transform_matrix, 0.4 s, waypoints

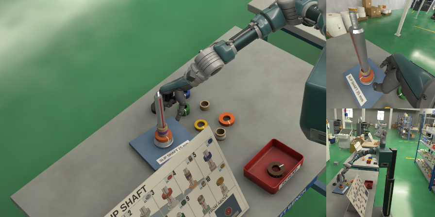R 563 -17 98, -5 50 -87, 100 9 0, 35, tips 15 13 124, 15 81 125, 6 44 74, -10 39 64, -21 39 60. Base. Camera -86 976 1396, 38 -57 -73, -87 -48 -8
matrix: -0.078 0.996 -0.050 0.563 0.862 0.092 0.499 -0.017 0.501 -0.004 -0.865 0.098; gripper: 0.035; thumb: 0.015 0.013 0.124; index: 0.015 0.081 0.125; middle: 0.006 0.044 0.074; ring: -0.010 0.039 0.064; little: -0.021 0.039 0.060
base: 0.000 0.000 0.000

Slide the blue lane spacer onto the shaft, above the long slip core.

matrix: 0.165 0.982 0.092 0.597 0.849 -0.189 0.494 -0.176 0.503 -0.004 -0.864 0.066; gripper: 0.037; thumb: 0.015 0.011 0.124; index: 0.015 0.083 0.125; middle: 0.006 0.044 0.073; ring: -0.010 0.040 0.066; little: -0.021 0.040 0.059
